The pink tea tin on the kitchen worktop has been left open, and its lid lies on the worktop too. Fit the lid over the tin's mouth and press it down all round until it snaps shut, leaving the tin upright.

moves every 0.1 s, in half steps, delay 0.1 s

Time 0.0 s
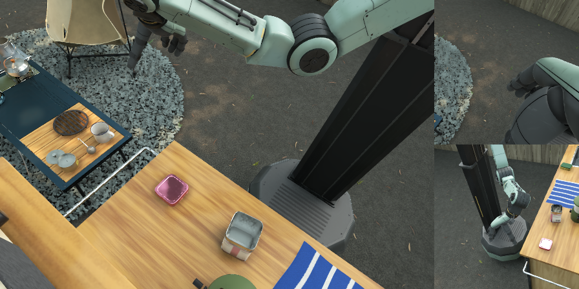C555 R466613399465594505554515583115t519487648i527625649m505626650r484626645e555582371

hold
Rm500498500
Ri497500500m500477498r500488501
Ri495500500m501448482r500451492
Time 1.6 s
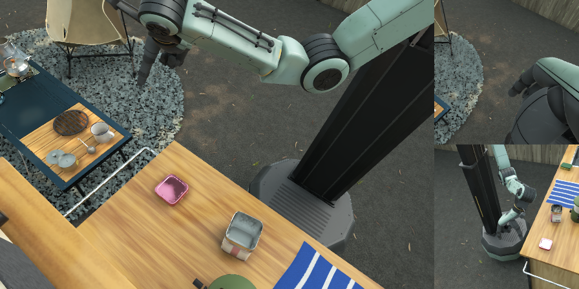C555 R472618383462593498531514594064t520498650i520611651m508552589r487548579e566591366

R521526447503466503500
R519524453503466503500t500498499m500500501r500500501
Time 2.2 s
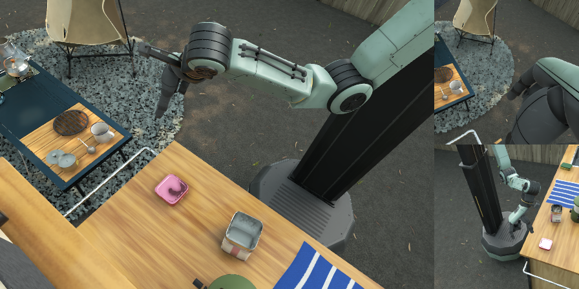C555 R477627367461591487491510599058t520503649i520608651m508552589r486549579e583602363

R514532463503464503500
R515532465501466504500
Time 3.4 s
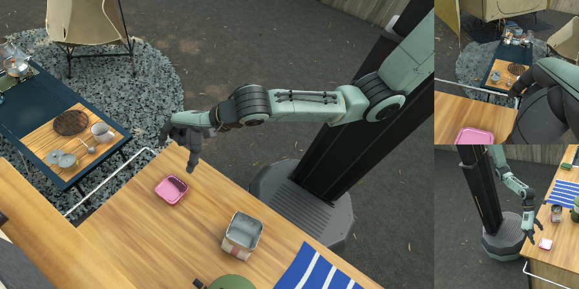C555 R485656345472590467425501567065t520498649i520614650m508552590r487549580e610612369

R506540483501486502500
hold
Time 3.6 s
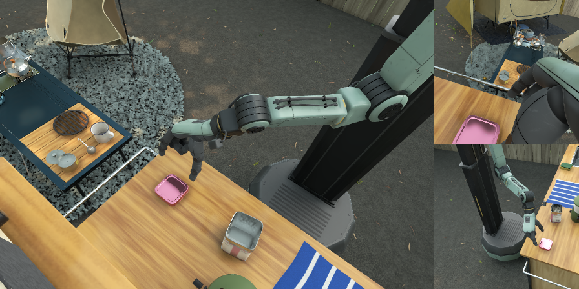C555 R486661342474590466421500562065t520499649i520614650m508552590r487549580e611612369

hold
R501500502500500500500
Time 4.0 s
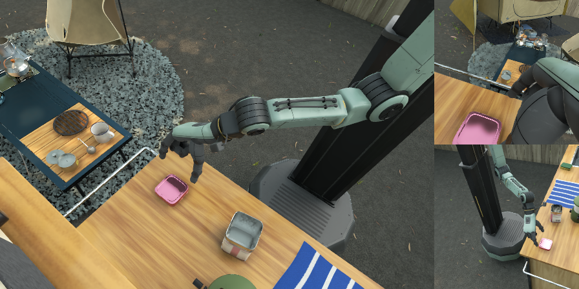C555 R486661343474590466421500561065t520499649i520614650m508552590r487549580e611613369

R493514486
R488528473500498500500
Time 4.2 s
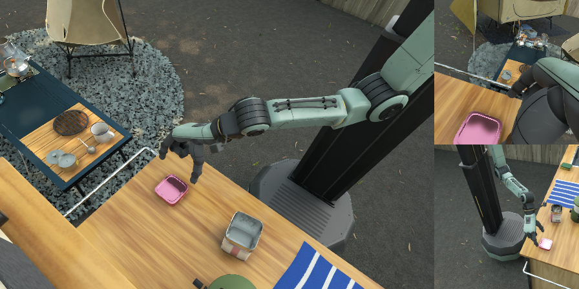C555 R486662341473590466421500562065t520499649i520614650m508552590r487549580e610612369

R486540467
R486544467
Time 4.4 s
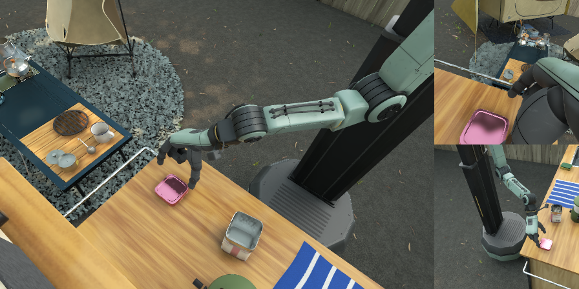C555 R484668337474590466421500561065t520499649i520614650m508552590r487549580e608612367

R489544476
R492540484
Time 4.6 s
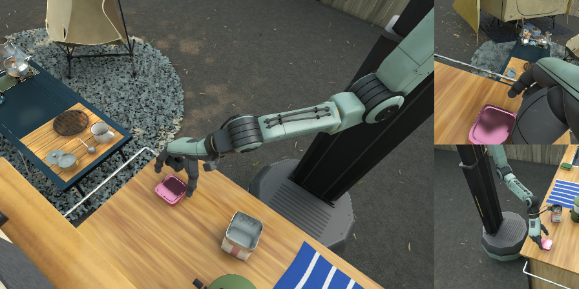C555 R483671335474590466421500561065t520499649i520614650m508552590r487549580e605611366

R497534493
R499526496
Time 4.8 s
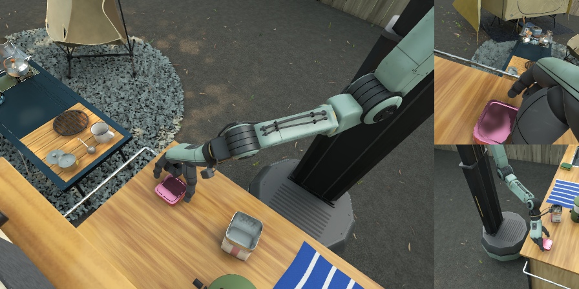C555 R482675334474590466421500561065t520499649i520614650m508552590r487549580e604611365

hold
hold
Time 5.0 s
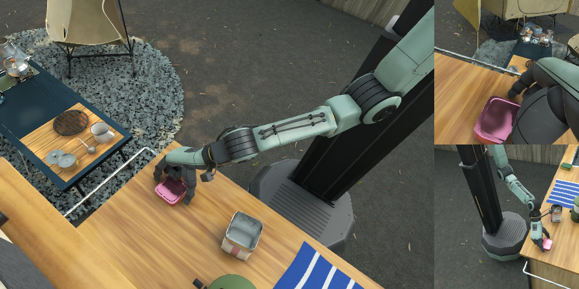C555 R482677333474590466421500561065t520499649i520614650m508552590r487549580e603610365

hold
hold
Rt500502500i500498500
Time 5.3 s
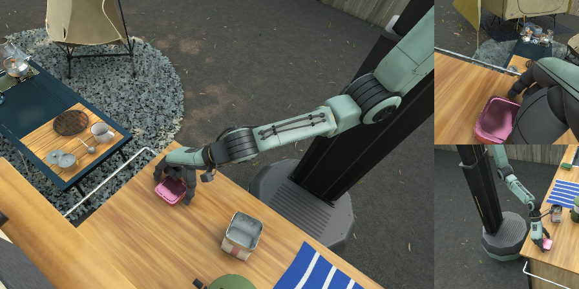C555 R482677333474590466421500561065t520499649i520613650m508552590r487549580e603611365

Rt500505500i500496500
Ri500496500
Rt500505500i500496500
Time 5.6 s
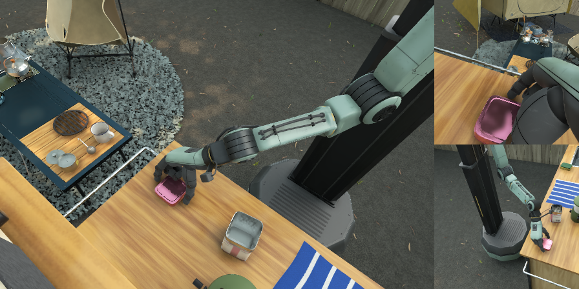C555 R482677333474590466421500561059t520503649i520610650m508552590r487549580e603611365

Rt500505500i500496500
Ri499496500
Rt499504500i499496500
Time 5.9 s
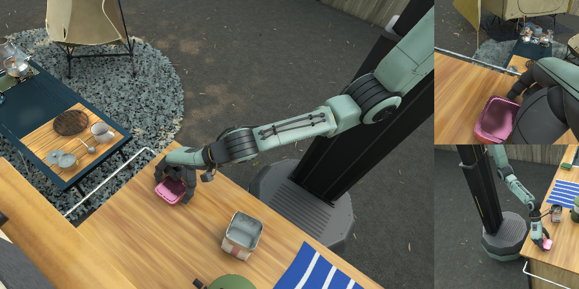C555 R482677333474590466421500561053t520507649i520606650m508552590r487549580e603611365

Rt500504500i500496500
Rt500501500i500499500
Rt501508500i501492500m500500498r500500498
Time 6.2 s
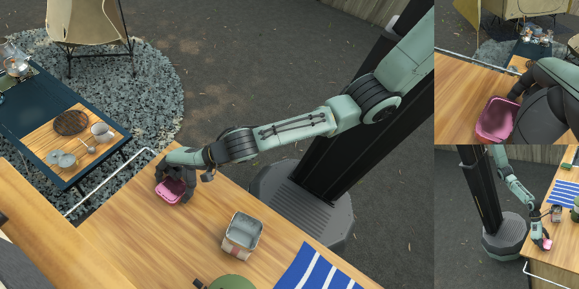C555 R482677333474590466421500561051t520508649i520605650m508552589r487549579e603611365

Rt500516500i501485500m500499496r500500496
Rt501520499i502481499
R502496499m500500496r500500496
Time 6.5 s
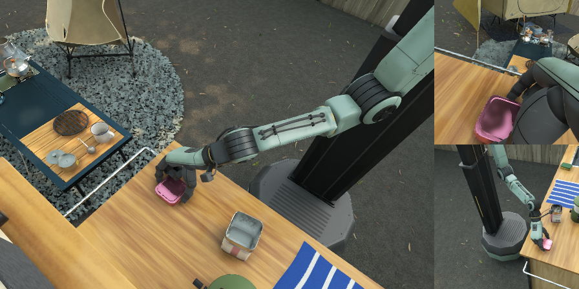C555 R482677333474590466421500561049t520509649i520604650m508551586r487549576e603611365

R504476499t501521499i501479499m500500496r500500497
R509454497500498500500m500500496r500500497
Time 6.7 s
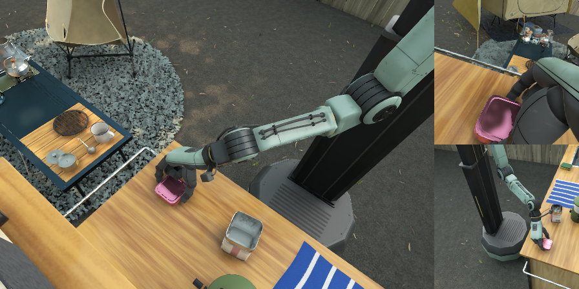C555 R483675333474590466421500561050t520509649i520604650m508552584r487549575e604611366

R521436492m500500496r500501497
R531428486500496500500i502480499m500500496r500501497
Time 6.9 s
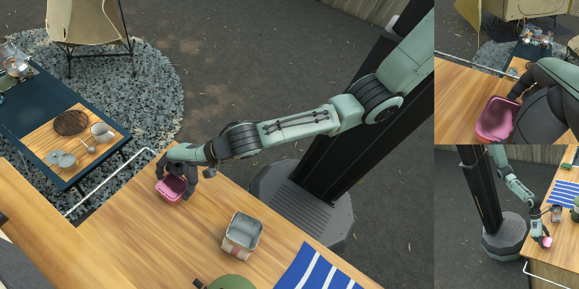C555 R486666332474590466420500560049t520509649i519604650m508552581r487549572e607611366

R538422482500492500500
R544420480500490500500m500500497r500501497
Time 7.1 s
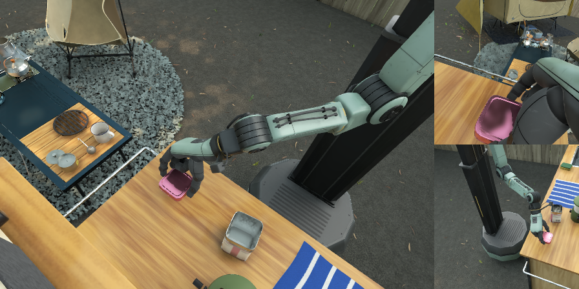C555 R490657330475590465418500557049t520509649i519604650m508552579r487550571e611612367

R554426478500490500500
R563436474500490500500m500501498r500501497
